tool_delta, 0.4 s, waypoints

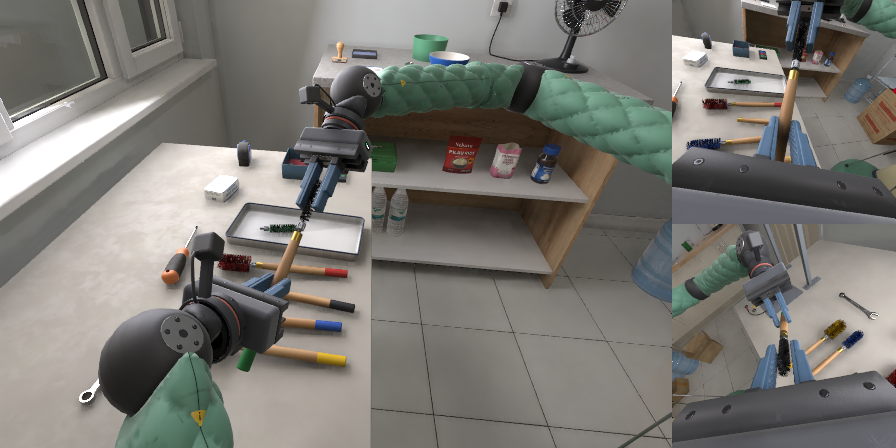R -24 307 473, -32 56 -77, -85 18 49, 19. L -68 376 365, 35 41 85, 93 0 -38, 17. Camera 577, 3 59 81, 100 -4 0

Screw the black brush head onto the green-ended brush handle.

R499500500499501478510 L500500500501500499484
